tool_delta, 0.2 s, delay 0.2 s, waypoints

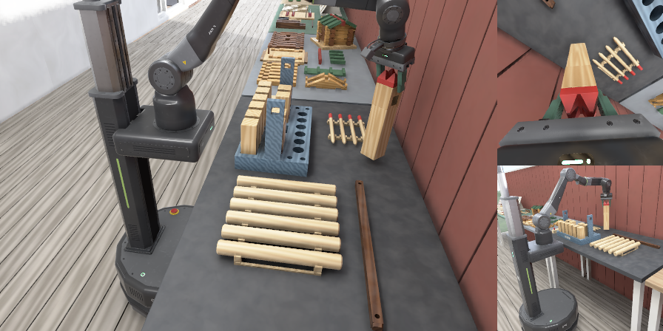R 418 367 980, 28 94 20, -58 0 81, 56. Base. Camera 1454, 1 56 83, 100 -1 0

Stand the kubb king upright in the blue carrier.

R511551425508499520490 B500500500
